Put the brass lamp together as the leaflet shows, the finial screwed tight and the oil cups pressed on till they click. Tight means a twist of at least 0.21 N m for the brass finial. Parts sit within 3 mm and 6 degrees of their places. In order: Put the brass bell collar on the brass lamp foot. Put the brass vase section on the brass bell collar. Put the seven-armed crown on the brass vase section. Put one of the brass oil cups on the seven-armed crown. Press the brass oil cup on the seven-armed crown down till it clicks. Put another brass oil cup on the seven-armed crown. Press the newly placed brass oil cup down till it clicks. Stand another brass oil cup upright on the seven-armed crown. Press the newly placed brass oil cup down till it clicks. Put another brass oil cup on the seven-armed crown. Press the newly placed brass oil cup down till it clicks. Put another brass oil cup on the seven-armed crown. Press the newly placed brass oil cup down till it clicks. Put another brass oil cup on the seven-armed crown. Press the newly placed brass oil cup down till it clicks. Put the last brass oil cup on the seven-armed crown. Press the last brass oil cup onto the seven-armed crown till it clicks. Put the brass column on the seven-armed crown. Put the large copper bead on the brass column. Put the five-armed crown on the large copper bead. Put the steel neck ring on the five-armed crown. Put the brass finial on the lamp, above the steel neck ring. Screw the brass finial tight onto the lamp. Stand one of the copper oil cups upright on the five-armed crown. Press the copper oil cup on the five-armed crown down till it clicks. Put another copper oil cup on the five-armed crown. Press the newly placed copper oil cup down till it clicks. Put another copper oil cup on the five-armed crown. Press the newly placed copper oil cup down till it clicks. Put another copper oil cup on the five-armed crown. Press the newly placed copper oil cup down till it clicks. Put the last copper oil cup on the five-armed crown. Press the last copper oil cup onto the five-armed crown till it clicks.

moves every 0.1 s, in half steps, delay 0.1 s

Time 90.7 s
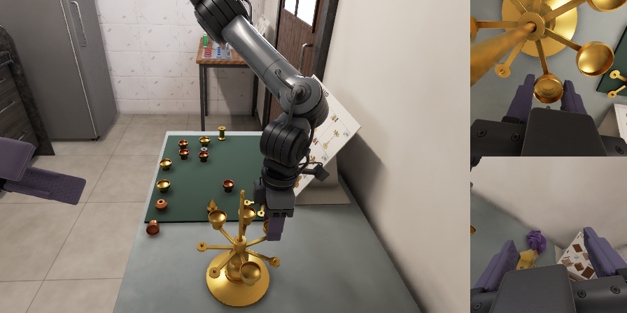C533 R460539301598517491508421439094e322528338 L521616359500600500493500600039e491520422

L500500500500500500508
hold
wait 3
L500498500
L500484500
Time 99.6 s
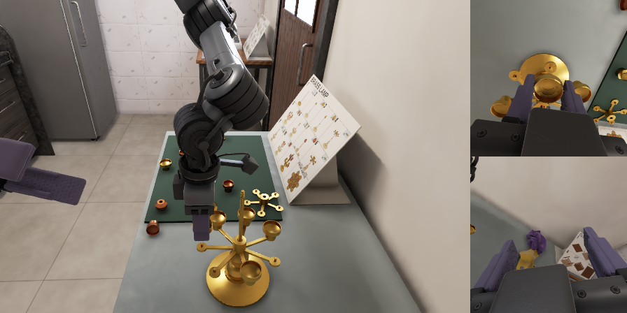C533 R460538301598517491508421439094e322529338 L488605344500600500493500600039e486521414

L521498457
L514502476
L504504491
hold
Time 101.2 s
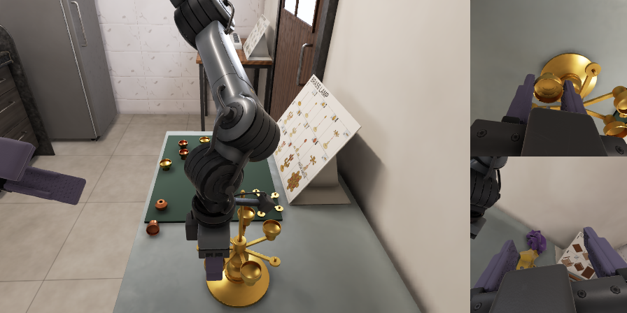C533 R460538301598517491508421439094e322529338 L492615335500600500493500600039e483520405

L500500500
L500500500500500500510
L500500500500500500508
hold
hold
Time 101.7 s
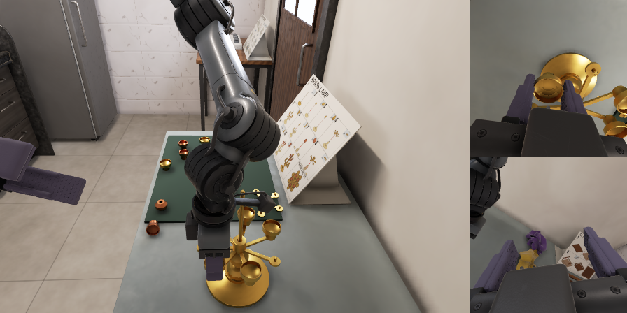C533 R460538301598517491508421439094e322529338 L492615335500600500493500600049e483520405

L500492500
L500474500
L500470500
L502484501
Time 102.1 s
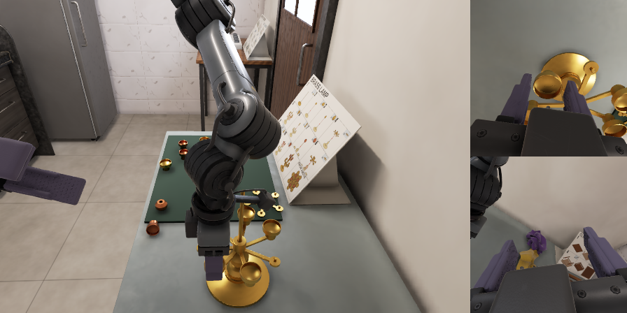C533 R460538301598517491508421439094e322529338 L492611335500600500493500600047e484519406

L500496500
hold
hold
L500500500500500500475
hold
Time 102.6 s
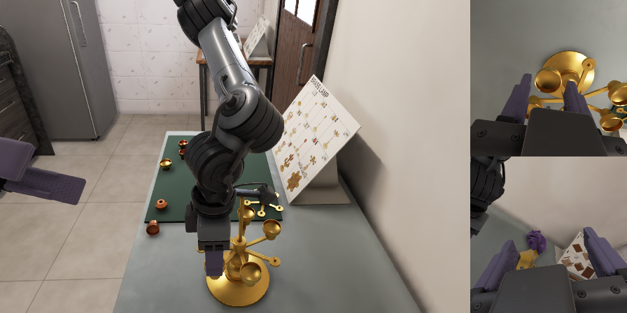C533 R460538301598517491508421439094e322529338 L492610335500600500493500600047e485519406

hold
hold
hold
hold
L500502500
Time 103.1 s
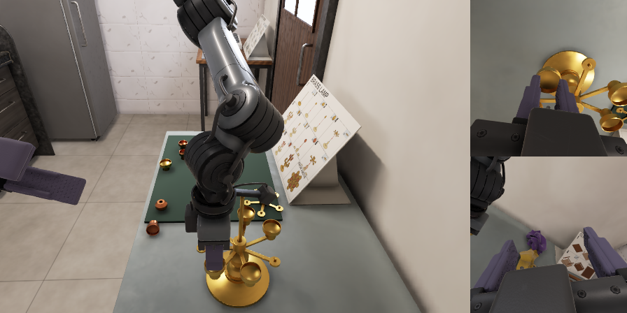C533 R460538301598517491508421439094e322529338 L492610335500600500493500600022e485519406

L500514500
L500526500
L500528500
L499524502
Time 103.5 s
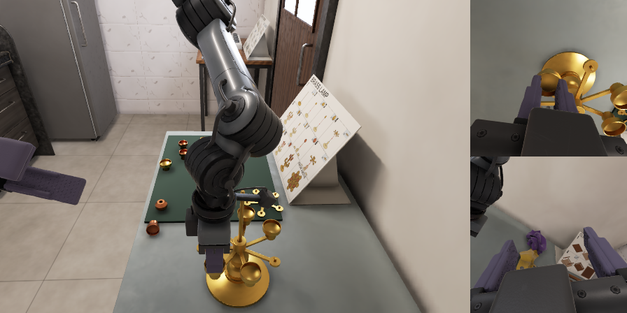C533 R460538301598517491508421439094e322529338 L493614335500600500493500600022e484519405

L497520501
hold
hold
L496502505
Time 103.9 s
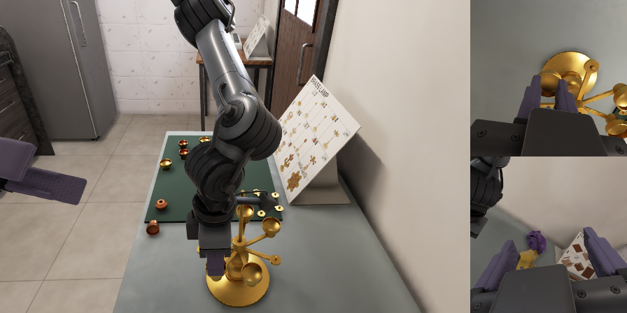C533 R460539301598517491508421439094e322529338 L493614334501600501493499600023e483519404

L494486508497500501536
L492478530
L489478557
L483480583
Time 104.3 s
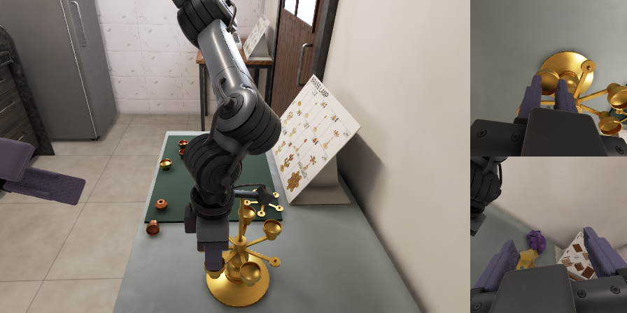C533 R460538301598517491508421439094e322529338 L492611339500600500493500600022e486522413

L480482597
L477486604e511506603
L472492604e522486597
L466500603e522478593
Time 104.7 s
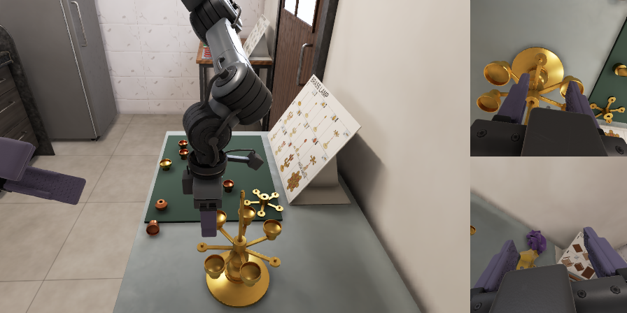C533 R460538301598517491508421439094e322528338 L487607360501600500493501600058e489522436

L463508602e506486594
L456512601
L457514599
L458518597
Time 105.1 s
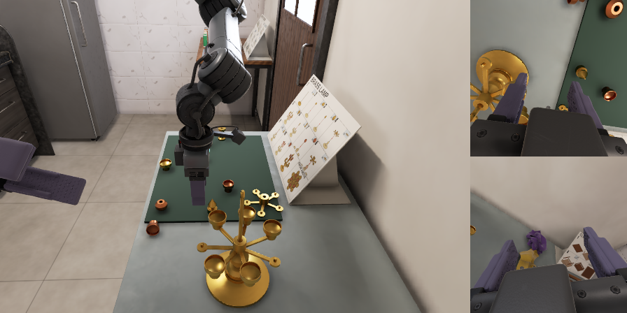C533 R460539301598517491508421439094e322528338 L478608383500600500493500600058e489519457

L456520597e471484593
L454520596e469478589
L454522596
L455524594
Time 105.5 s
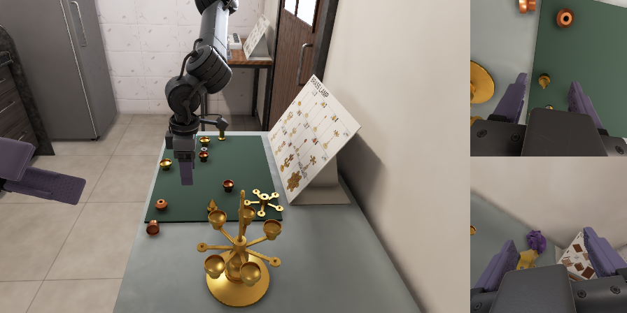C533 R460538301598517491508421439094e322528338 L468613405500600500493500600058e483514477

L453524593
L453524593
L453524595
L453526595
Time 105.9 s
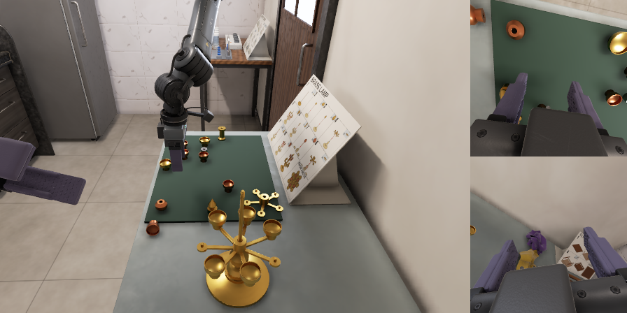C533 R460538301598517491508421439094e322528338 L458618426500600500493500600058e478505491

L454526591
L459522580
L465520568500500500500
L477518544
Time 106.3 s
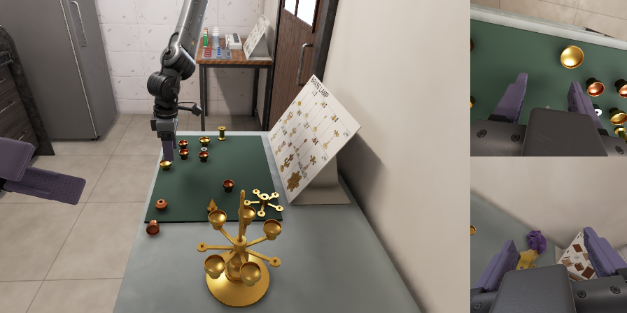C533 R460539301598517491508421439094e322528338 L448624447500600500493500600058e474500498

L487514523
hold
L497502501
hold
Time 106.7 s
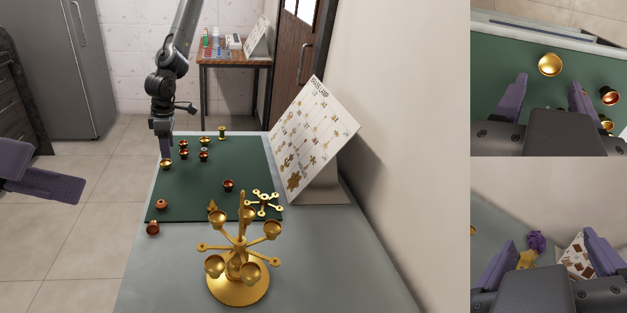C533 R460538301598517491508421439094e322528338 L446626450500600500493500600058e473500499

hold
L494522499
L487542500
L485552499
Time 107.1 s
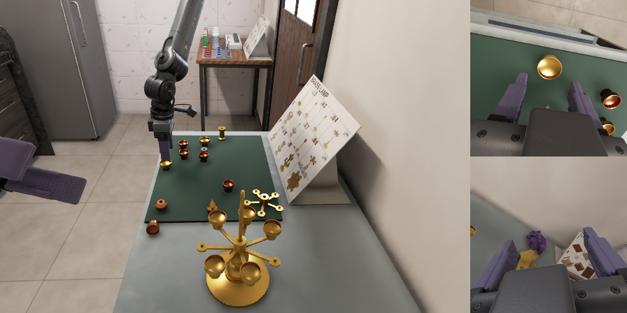C533 R460539301598517491508421439094e322529338 L444632450500600500493500600058e472503497

L488552501
L496538500
L498524499
hold
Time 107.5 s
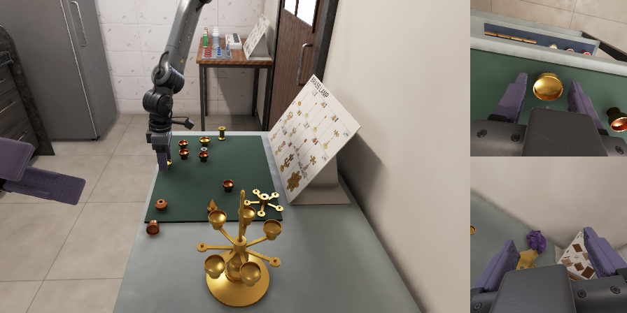C533 R460538301598517491508421439094e322528338 L443640450500600500493500600058e469510494

L500502500
L502500501500500500471
hold
hold
hold
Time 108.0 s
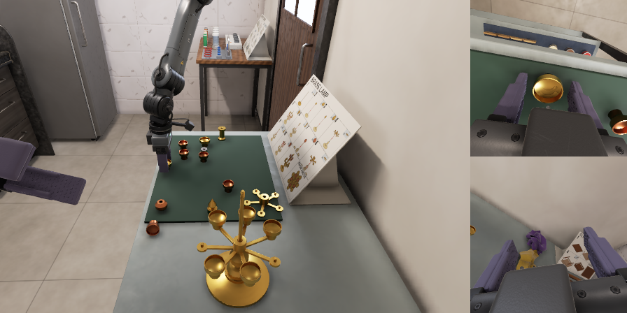C533 R460538301598517491508421439094e322528338 L443640450500600500493500600047e469510494

hold
hold
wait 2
L501486494
L505474485500498500500
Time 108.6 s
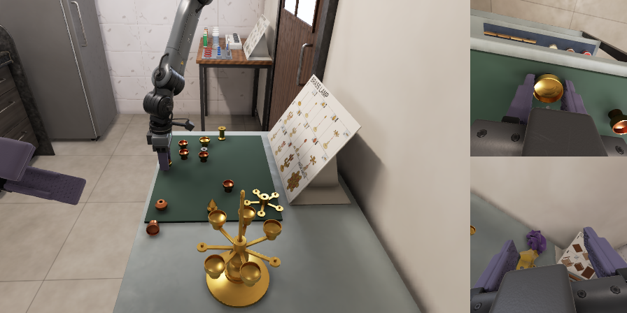C533 R460539301598517491508421439094e322528338 L443640450500600500493500600039e469509494

L514470460500494500500
L522468435500492500500
L525468415500492500500
L529468407500490500500
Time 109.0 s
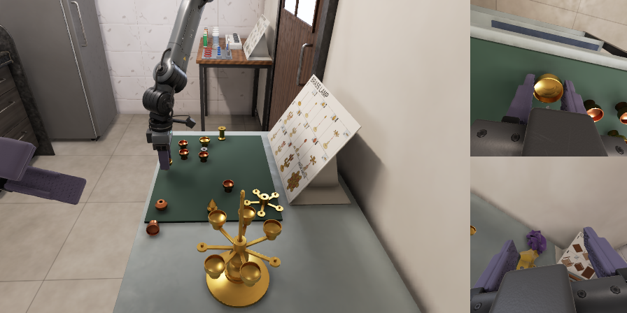C533 R460538301598517491508421439094e322528338 L446633439500600500489500599039e472510492

L531466406500490500500
L531466406500490500500e516530457
L531468406500490500500
L533468407500490500500
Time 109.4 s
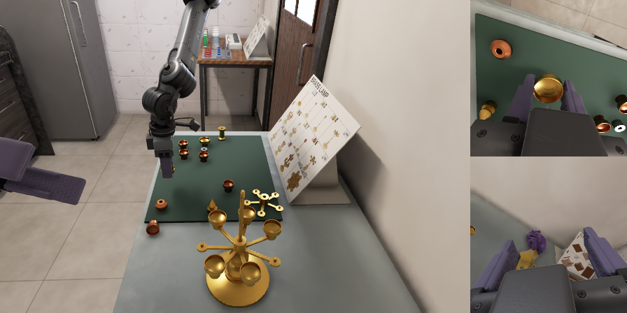C533 R460539301598517491508421439094e322529338 L454624415500600500480501598039e474516483

L533468407502490501500
L533470407502492501500
L536470406500492500500
L537470409500492500500
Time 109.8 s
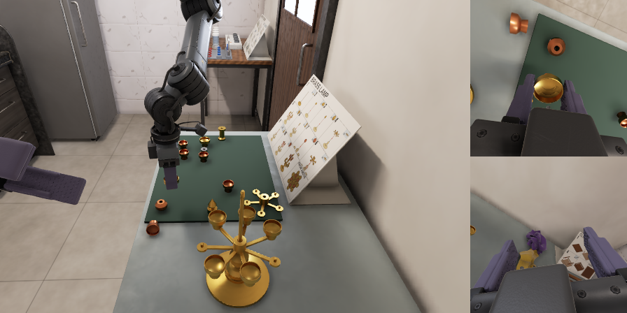C533 R460538301598517491508421439094e322529338 L460618397500600500474500597039e475526468

L539472410502492501500
L541472409502492501500
L544474408500492500500
L547476411500492500500e539490405
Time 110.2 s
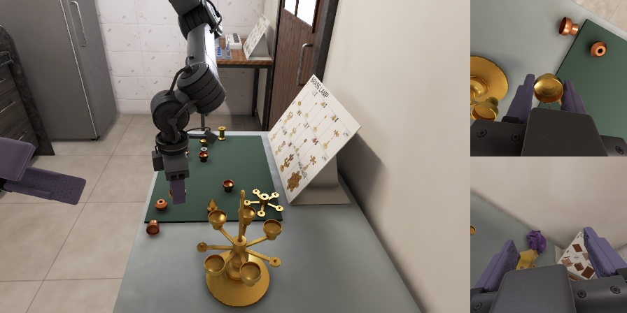C533 R460538301598517491508421439094e322529338 L471611374500600500467500594039e477531448

L548476412500492500500e559466404
L552476414500492500500e562456408
L545482424500494500500e550456418
L538488438500494500500e529466434
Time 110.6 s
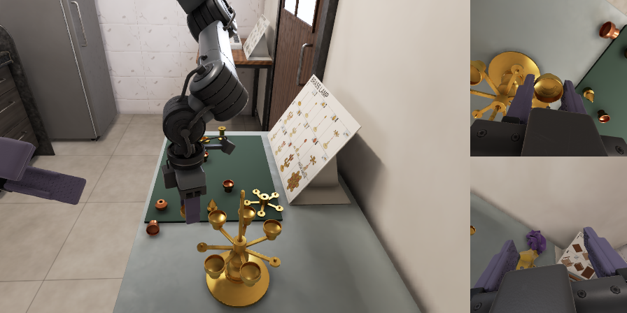C533 R460539301598517491508421439094e322529338 L480607357500600500462500593039e489523427

L526494459e511482459
L513500477
L504502491
hold
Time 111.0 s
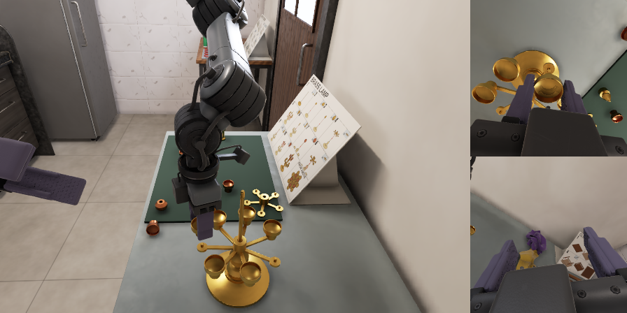C533 R460539301598517491508421439094e322529338 L485606349500600500460500592039e490520420

hold
hold
L498518504
L499536506
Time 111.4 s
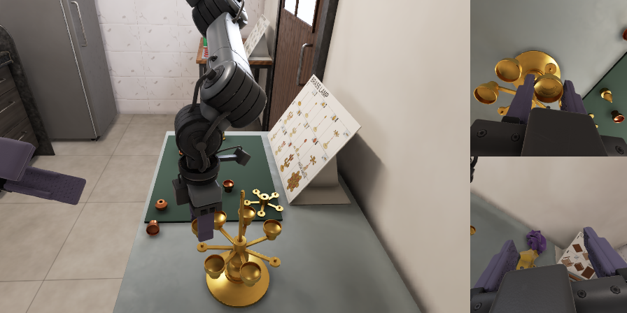C533 R460538301598517491508421439094e322529338 L485608349500600500460500592039e490520421

L497540505
L499534502
L500524500
L500514500
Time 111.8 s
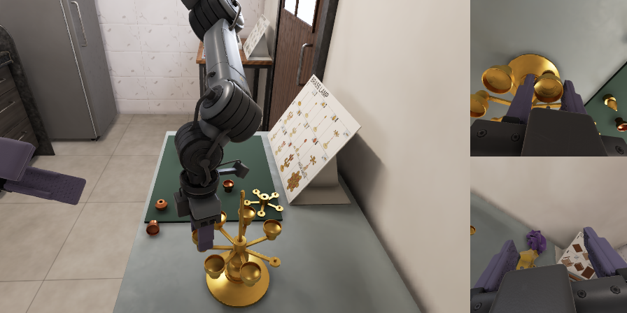C533 R460538301598517491508421439094e322529338 L485615350500600500460500592039e488522421

L500506500
hold
hold
L500500500500498500510
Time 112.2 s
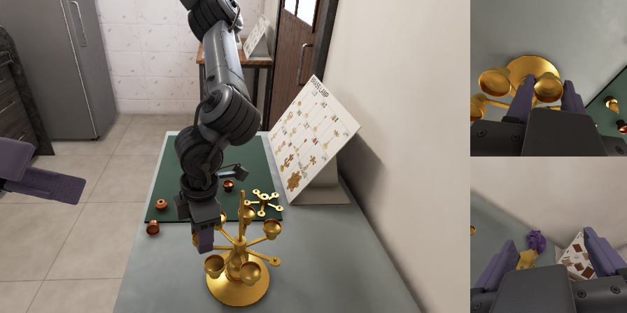C533 R460538301598517491508421439094e322529338 L485616350500600500460500592039e488522421

L500500500500498500508
hold
hold
L500498500
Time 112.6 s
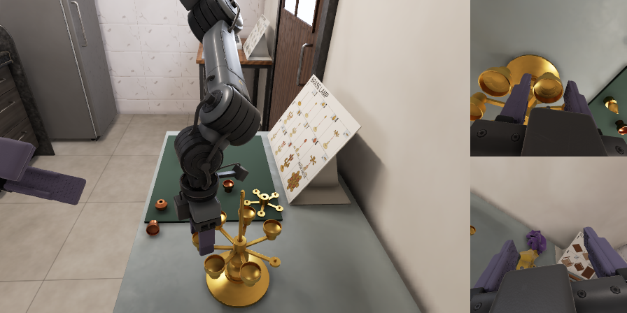C533 R460539301598517491508421439094e322529338 L485616350500600500459500591047e487522421

L500484500
L500470500
L503476499
L500490500
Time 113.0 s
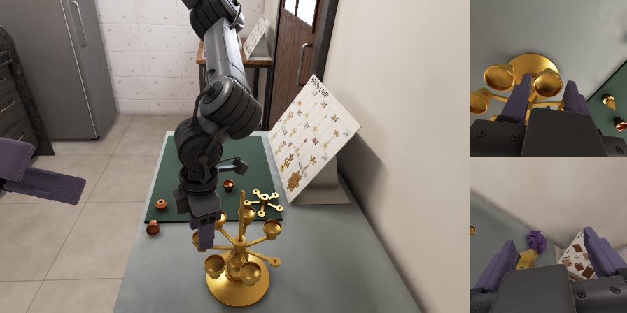C533 R460538301598517491508421439094e322529338 L485612350500600500460500591047e489521421

hold
L500498500
L500500500500500500475
L500500500
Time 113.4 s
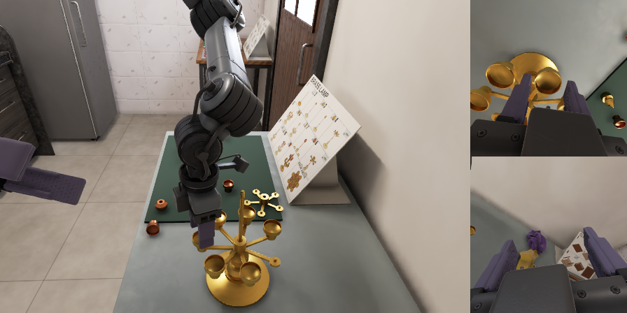C533 R460538301598517491508421439094e322529338 L485611350500600500459500591047e489521421

hold
hold
hold
hold
hold
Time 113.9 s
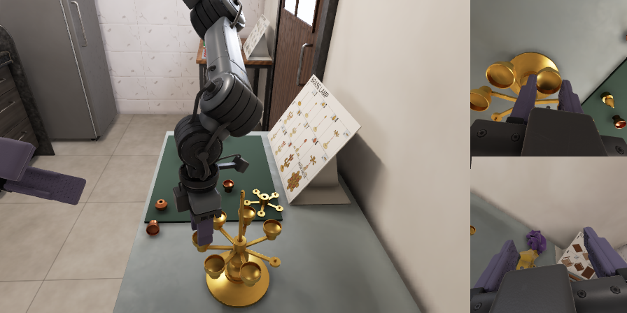C533 R460538301598517491508421439094e322529338 L485611350500600500459500591022e489521421

hold
L500502500
L500512500
L500524500
L500524500
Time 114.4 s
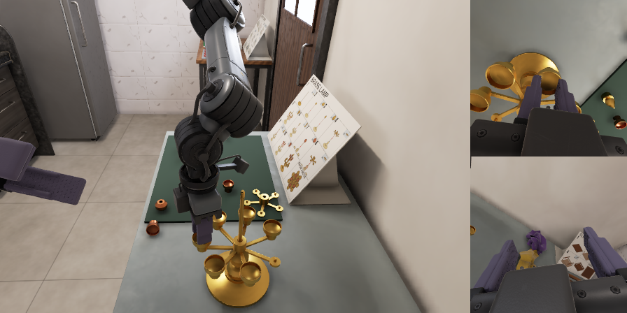C533 R460538301598517491508421439094e322529338 L485614350500600500459500591022e488522421

L500522500
hold
L500522504
hold
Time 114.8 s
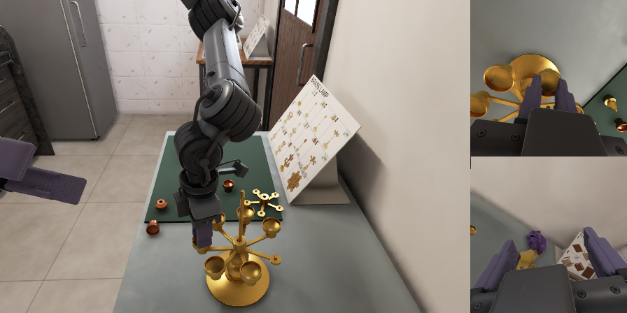C533 R460539301598517491508421439094e322528338 L485614349500600500459500591022e488522420

hold
L500504504
L498486508500500500536
L500480529500498500500
L497480547500494500500
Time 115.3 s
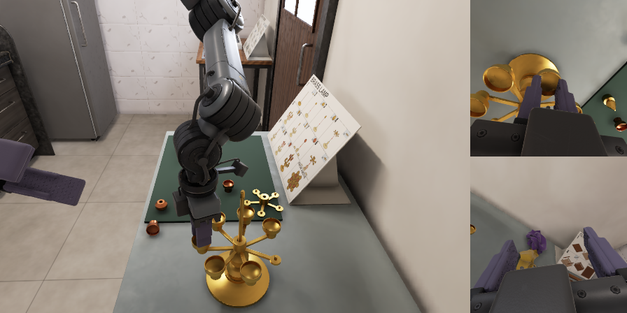C533 R460539301598517491508421439094e322529338 L485612351500600500459500591022e489522424

L493490574500490500500
L490494595499488502500
L492498605499488502500
L492500605500488500500
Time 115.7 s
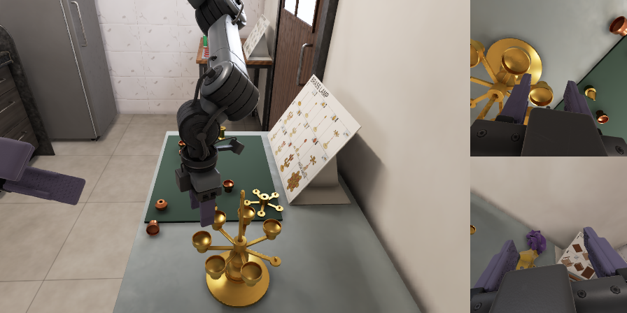C533 R460538301598517491508421439094e322529338 L483610369500600500452500588058e490522444

L490502604500488500500
L490502604500490500500
L492504605502490501500
L493506603502488501500
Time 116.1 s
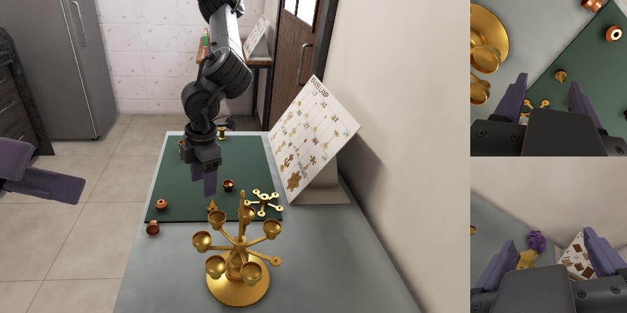C533 R460538301598517491508421439094e322529338 L481610395500600500444500583058e488516466

L491506602500488500500
L490508604500490500500
L492510605499490502500
L493510603499490502500
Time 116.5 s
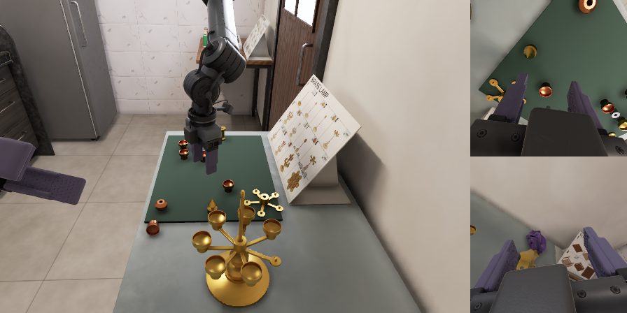C533 R460538301598517491508421439094e322529338 L480611415500600500437500578058e484506485

L492512605500490500500
L490514604498490499500
L491516602498488499500
L491516602500490500500
